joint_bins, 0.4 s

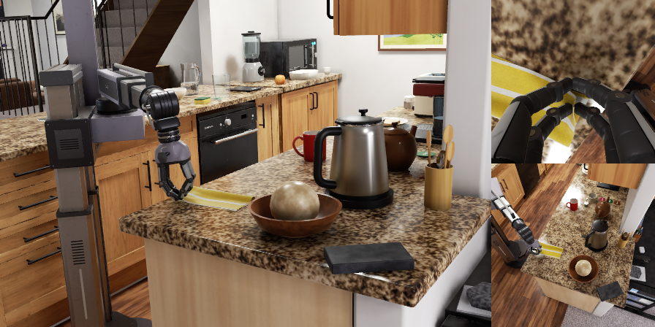R joints 76 96 127 5 -87 123, 245 -690 945, 10 -3 -99, -94 32 -11, 0, tips 18 -6 146, 18 5 147, -18 7 147, -18 -8 147. Torso joints 860. Camera 201 -2191 1405, 15 96 -25, 99 -16 -4

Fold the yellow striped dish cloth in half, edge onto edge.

128 128 128 128 128 128 49 128 119 130 128 139 130 128 140 131 128 116 131 128
